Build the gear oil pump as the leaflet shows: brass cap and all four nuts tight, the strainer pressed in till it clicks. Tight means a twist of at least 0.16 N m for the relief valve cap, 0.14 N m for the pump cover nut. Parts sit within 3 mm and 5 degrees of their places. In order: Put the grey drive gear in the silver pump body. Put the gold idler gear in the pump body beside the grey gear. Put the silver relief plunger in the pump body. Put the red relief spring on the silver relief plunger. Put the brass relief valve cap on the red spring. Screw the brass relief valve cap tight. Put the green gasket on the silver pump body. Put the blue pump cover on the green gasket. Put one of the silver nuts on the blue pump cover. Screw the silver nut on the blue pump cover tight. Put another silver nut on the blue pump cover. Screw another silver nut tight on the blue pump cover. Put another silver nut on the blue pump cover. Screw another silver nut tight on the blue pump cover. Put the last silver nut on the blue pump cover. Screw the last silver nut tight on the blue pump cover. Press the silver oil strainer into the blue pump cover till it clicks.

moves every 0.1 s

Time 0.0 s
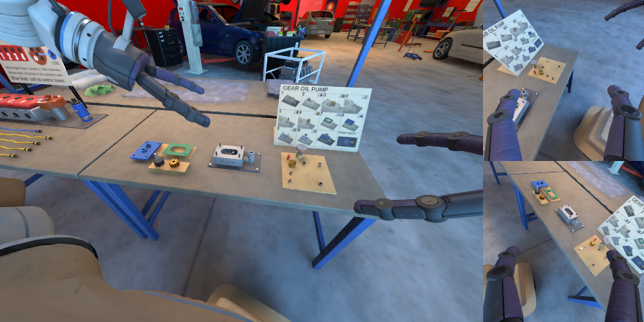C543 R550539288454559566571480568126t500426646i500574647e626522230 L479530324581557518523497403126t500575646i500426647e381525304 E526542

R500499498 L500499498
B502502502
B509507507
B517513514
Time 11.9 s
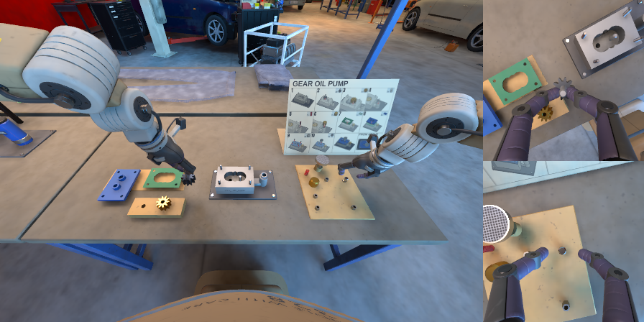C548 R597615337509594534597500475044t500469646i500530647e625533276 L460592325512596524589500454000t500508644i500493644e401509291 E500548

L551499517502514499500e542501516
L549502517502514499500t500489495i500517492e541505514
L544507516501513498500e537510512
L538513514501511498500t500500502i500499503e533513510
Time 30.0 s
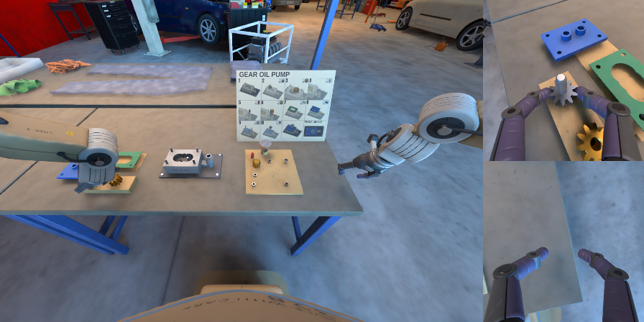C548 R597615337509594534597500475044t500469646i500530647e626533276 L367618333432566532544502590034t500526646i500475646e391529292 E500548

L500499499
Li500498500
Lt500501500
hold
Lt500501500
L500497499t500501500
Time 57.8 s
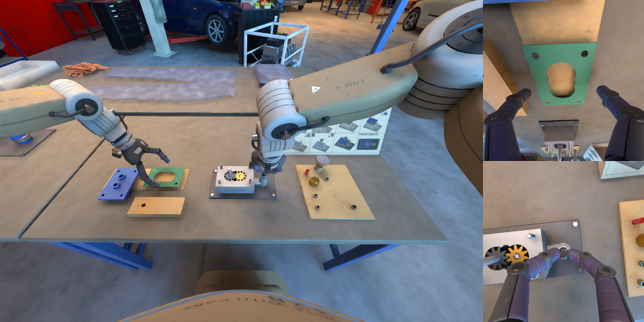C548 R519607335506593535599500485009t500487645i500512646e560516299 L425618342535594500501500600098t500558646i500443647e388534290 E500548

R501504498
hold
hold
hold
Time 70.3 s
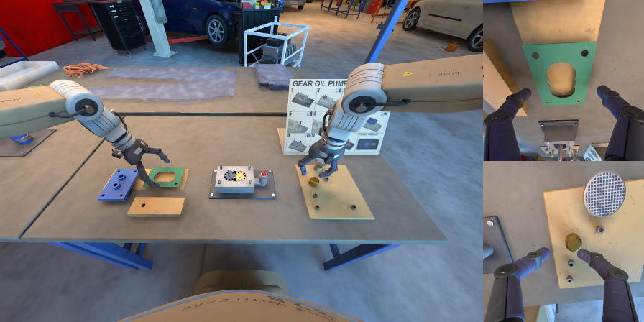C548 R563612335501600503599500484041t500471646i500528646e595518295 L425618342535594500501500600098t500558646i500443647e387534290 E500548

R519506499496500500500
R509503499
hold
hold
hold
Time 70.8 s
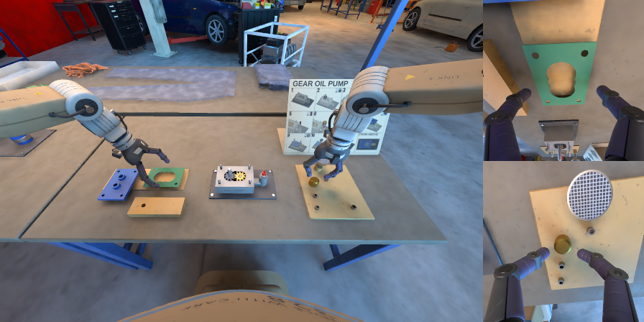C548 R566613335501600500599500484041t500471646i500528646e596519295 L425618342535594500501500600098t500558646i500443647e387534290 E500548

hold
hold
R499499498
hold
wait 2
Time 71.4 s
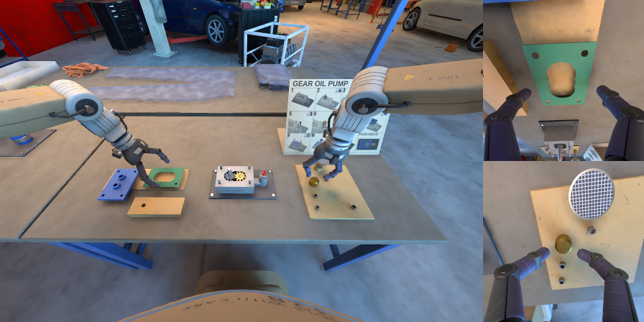C548 R566613335501600500599499484041t500471646i500528646e596519295 L425618342535594500501500600098t500558646i500443647e387534290 E500548

R501501499
R500504499
R500508499
R501512498
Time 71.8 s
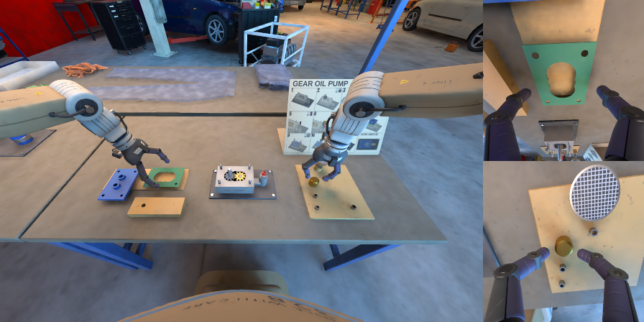C548 R566616335501600500599499484041t500471646i500528646e596520296 L425618342535594500501500600098t500558646i500443647e387534290 E500548

R501512498500500501500
R500511499
R500508499
R500504499
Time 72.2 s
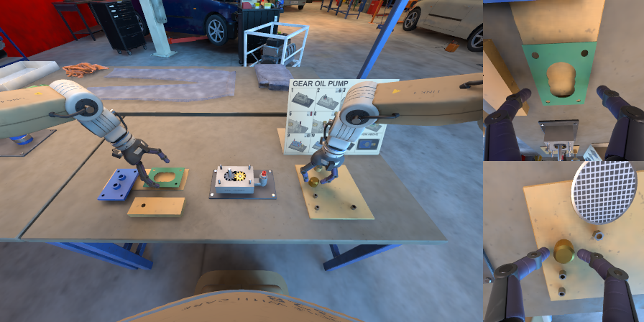C548 R566621335500600500599500484041t500471646i500528646e596524296 L425618342535594500501500600098t500558646i500443647e387534290 E500548

hold
R501500499
hold
hold
Rt500504500i500496500
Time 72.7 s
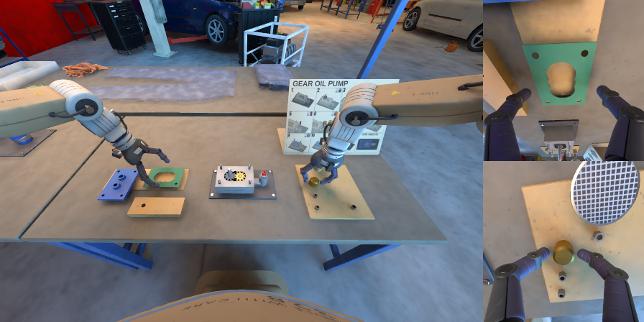C548 R566622335500600500599500484041t500471646i500528646e596524297 L425618342535594500501500600098t500558646i500443647e387534290 E500548

hold
Rt500504500
Rt500504500i500496500
Rt500504500i500496500
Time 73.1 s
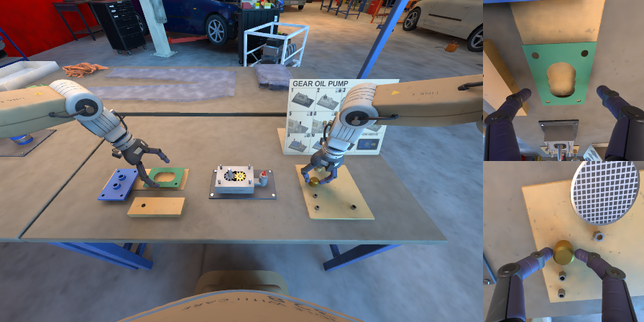C548 R566622335500600500599500484031t500477646i500524646e596524297 L425618342535594500501500600098t500558646i500443647e387534290 E500548

Rt500504500
Rt500504500i500496500
Rt500504499i500494499
Rt500514495i500479492
Rt500523489i500466483
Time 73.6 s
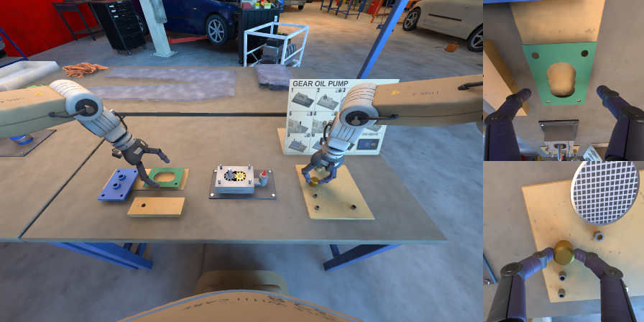C548 R566622335500600500599500484025t500479646i500521646e596524297 L425618342535594500501500600098t500558646i500443647e387534290 E500548

Rt500525488i500464481
Rt500526488i500463481
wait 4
R500497499
R499494498
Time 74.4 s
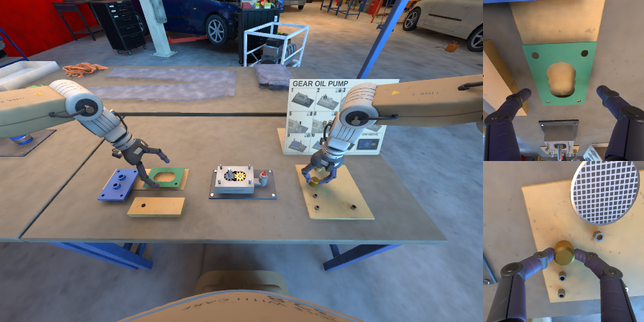C548 R566622335500600500599500484023t500481645i500520646e596524297 L425618342535594500501500600098t500558646i500443647e387534290 E500548

R498489498500499500500
R496478499500496500500
R491467499500492500500
R485460499500487500500
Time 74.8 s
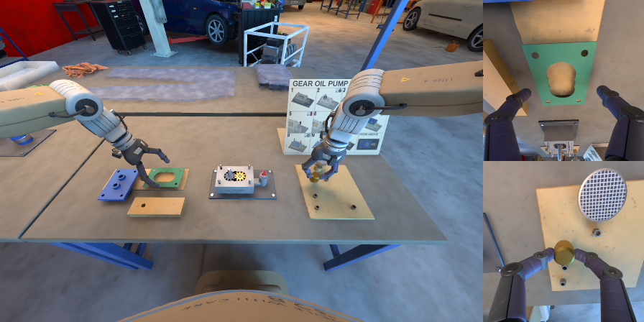C548 R564612335500600501600500490023t500481645i500520646e595519295 L425618341535594500501500600098t500558646i500443647e387534290 E500548

R480459498499482499500
R471467499499475499500
R462479500500468500500
R454489499500462500500
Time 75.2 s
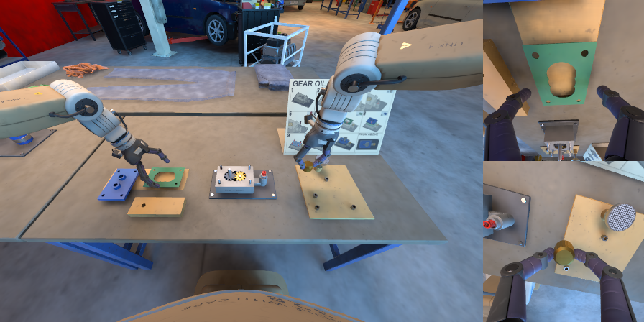C548 R554600335500600500598500520023t500481645i500520646e585509295 L425618342535594500501500600098t500558646i500443647e387534290 E500548

R449496499500457500500
R450500499500457500500
R452503499500459501500
R461509499500466501500
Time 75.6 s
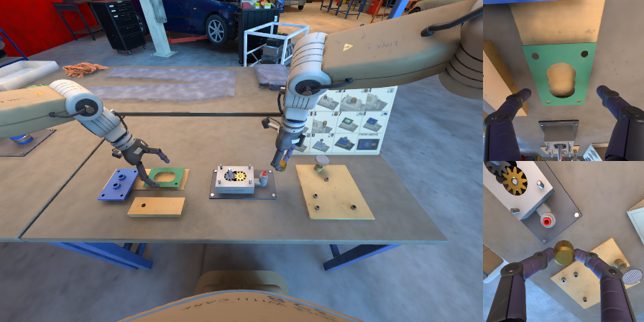C548 R532599335501600500566499575023t500481645i500520646e565508297 L425618342535594500501500600098t500558646i500443647e388534290 E500548

R470514499500473501500
R481514499500482501500
R491511499501491501500
R497506499
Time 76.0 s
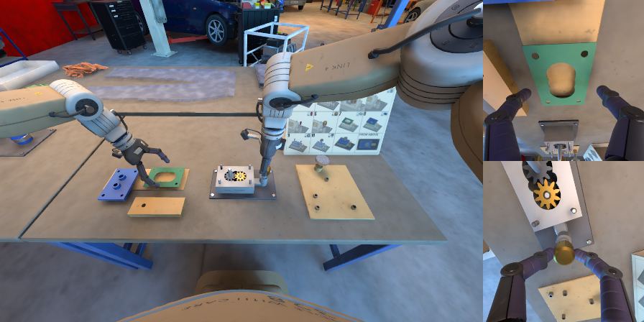C548 R520605335500600499536500593023t500481645i500520646e556512297 L425618342535594500501500600098t500558646i500443647e388534290 E500548

R500500498500499500500
R501498498
hold
hold
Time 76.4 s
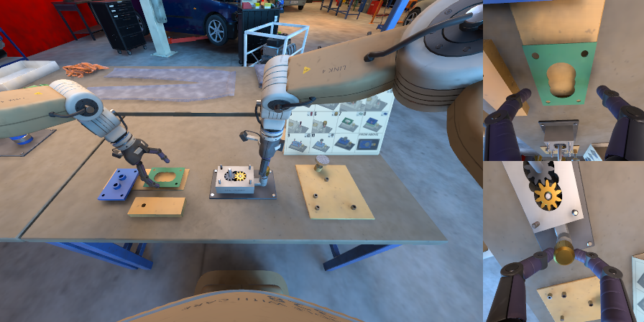C548 R519606335501600500534500594023t500481645i500520646e555513297 L425618342535594500501500600098t500558646i500443647e388534290 E500548

hold
R502499499
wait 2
R502498498
hold
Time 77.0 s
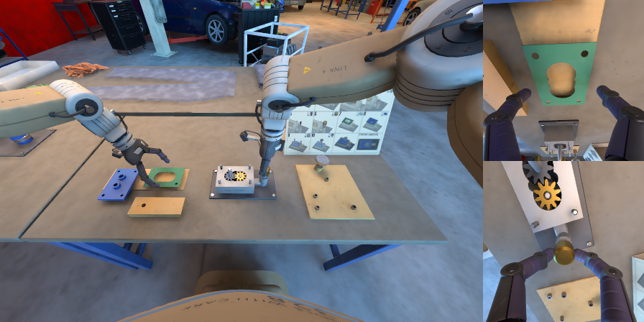C548 R519606335500600500534500594023t500481645i500520646e556513297 L425618342535594500501500600098t500558646i500443647e388534290 E500548

hold
R501500499
R500501499
R500501498501500501500
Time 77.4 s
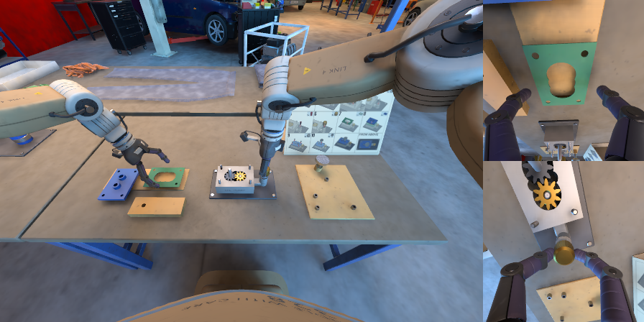C548 R519606335500600500534500594023t500481645i500520646e555513297 L425618342535594500501500600098t500558646i500443647e388534290 E500548

R501501498
R502502498500500500500
R501503499
R501502499
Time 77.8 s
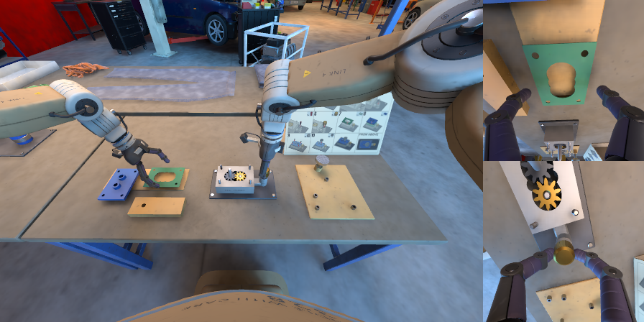C548 R519608335500600500534500594023t500481645i500520646e556514297 L425618342535594500501500600098t500558646i500443647e388534290 E500548

R501502498
R501502498
R501502499
hold
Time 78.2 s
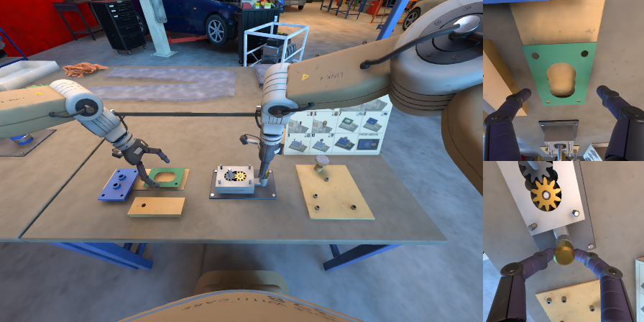C548 R519609335500600500534500594023t500481645i500520646e556515298 L425618342535594500501500600098t500558646i500443647e388534290 E500548

hold
R501499499500524500500
R501499499500548500500
R501499499500556500500
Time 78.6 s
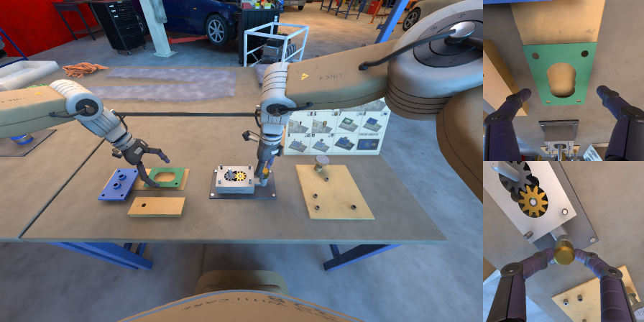C548 R519609335500600500565500576023t500481645i500520646e556517299 L425618342535594500501500600098t500558646i500443647e388534290 E500548

R501499499500557500500
R501499499500558500500
R501499499501557500500
R501499499501557500500e500508502
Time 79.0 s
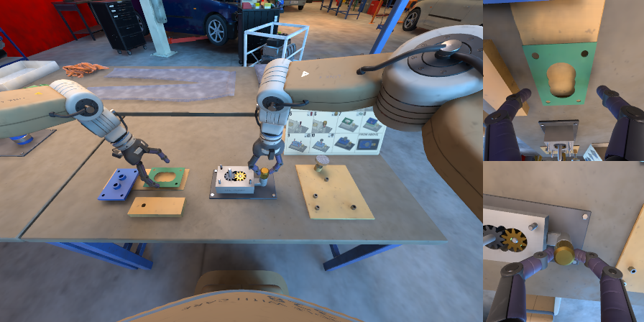C548 R519609335500600500600500499023t500481645i500520646e557522300 L425618342535594500501500600098t500558646i500443647e388534290 E500548

R502499499500557501500e498502500
R502499499500557501500e498502500
R502499499500557500500e497503500
R502499499500558500500e496503500
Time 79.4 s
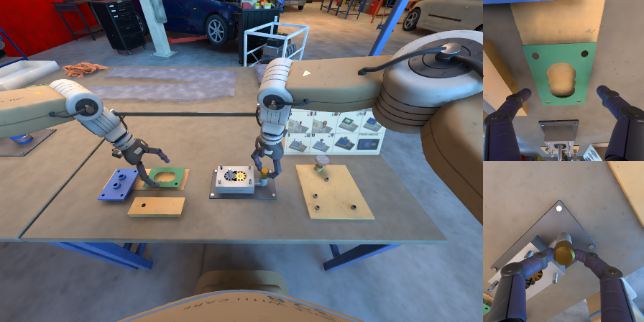C548 R519609336500600500572500431023t500481645i500520646e558522300 L425618342535594500501500600098t500558646i500443647e388534290 E500548

R502499499500557500500e498501500
R502499499500556500500e497502500
R502499499500558500500e497502500
R502499499500557500500e498501500
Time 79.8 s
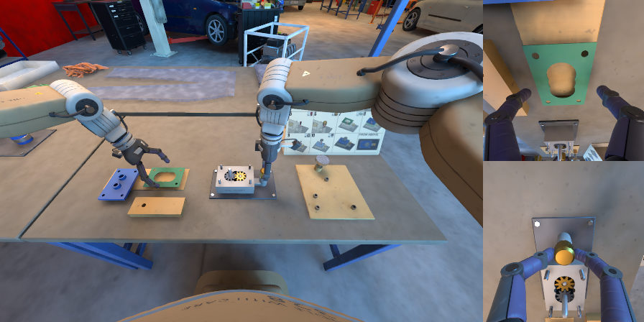C548 R519609336500600500483500402023t500481645i500521646e558523301 L425618342535594500501500600098t500558646i500443647e388534290 E500548

R502499499501557500500e499501500
R502499498501558500500e499501500
R502499498500557500500e497498499
R502499498500558500500
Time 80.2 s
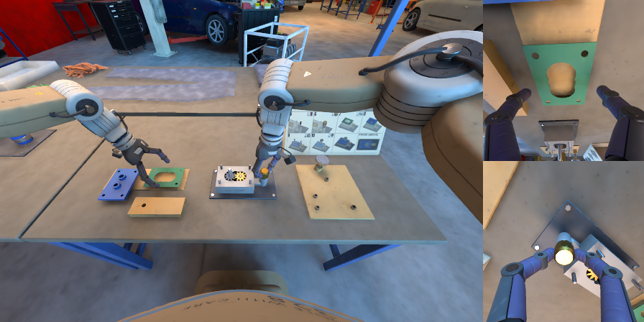C548 R519609335500600500414500449023t500481645i500521646e558522300 L425618342535594500501500600098t500558646i500443647e388534290 E500548

R502498498500558500500e498502500
R502498498500557501500e497498499
R501499498500557500500e498501500
R501499498500558500500t500524489i500462480e496502500
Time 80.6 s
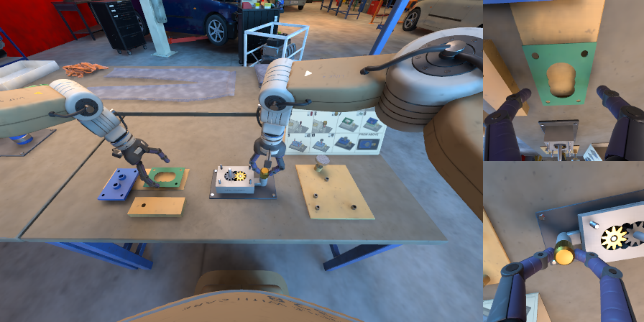C548 R519609335500600500406500534023t500481645i500521646e559522300 L425618342535594500501500600098t500558646i500443647e388534290 E500548

R501498498500557500500e497502500
R501498498500557500500e497502500
R501498498500556500500
R501499499500557500500e498506501
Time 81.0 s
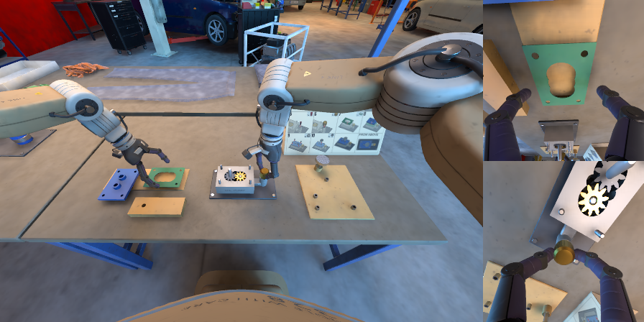C548 R519609335500600500455500589023t500481645i500521646e559523301 L425618342535594500501500600098t500558646i500443647e388534290 E500548

R501499498500553500500
R501498498500534500500e497502500
hold
hold
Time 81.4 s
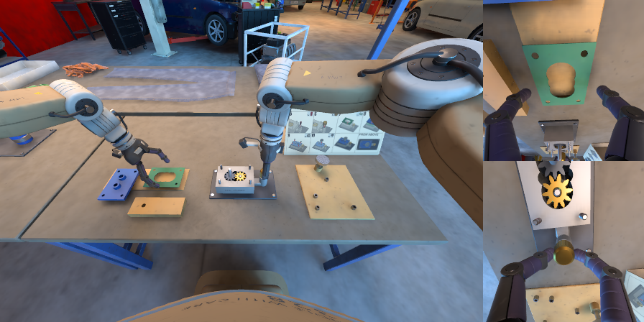C548 R519609335500600500516500599023t500481645i500520646e558524301 L425618341535594500501500600098t500558646i500443647e388534290 E500548

hold
R502498498500500500500
Rt500519492i500471486
Rt500507498i500489497
Rt500499500i500501500
Rt500497500i500503500
R501499498t500495500i500504500
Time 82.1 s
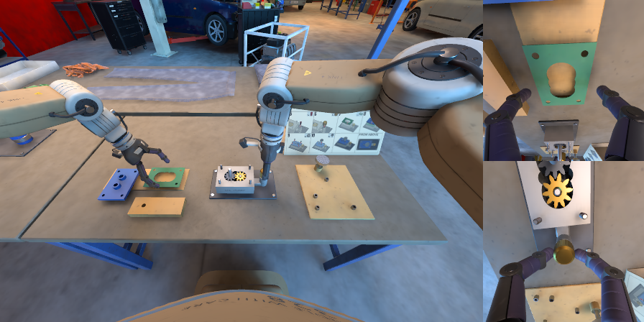C548 R519609335500600500516500599029t500478646i500523646e559524301 L425618341535594500501500600098t500558646i500443647e388534290 E500548

hold
Rt500498500
Rt500498500i500502500
R501499499500496500500
